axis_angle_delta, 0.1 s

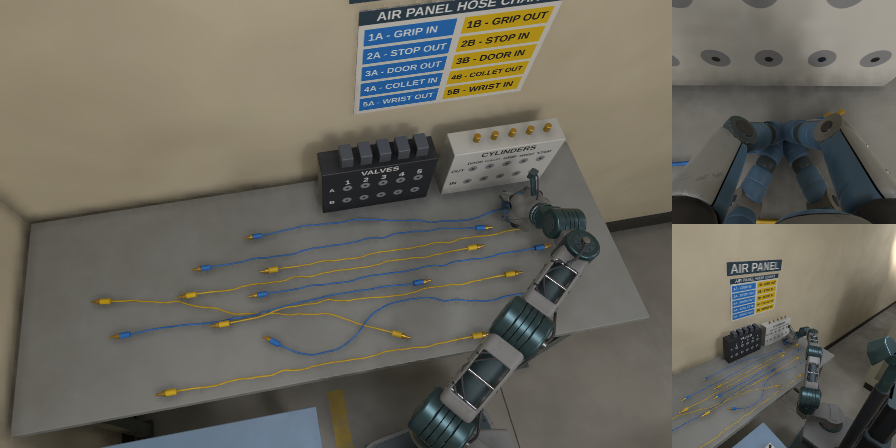R 657 -344 24, 64 -10 -76, -64 -62 -46, 0, tips 0 -8 158, 10 0 158, 0 9 157, -10 0 159. Base. Camera 176 332 1226, 43 -16 -89, -33 -94 1

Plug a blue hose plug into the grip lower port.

position: -1.3 0.2 0.1; thumb: 0.0 3.2 -2.5; index: -4.3 0.0 -3.9; middle: 0.0 -4.2 -3.8; ring: 4.5 0.0 -4.1
base: 0.0 0.0 0.0
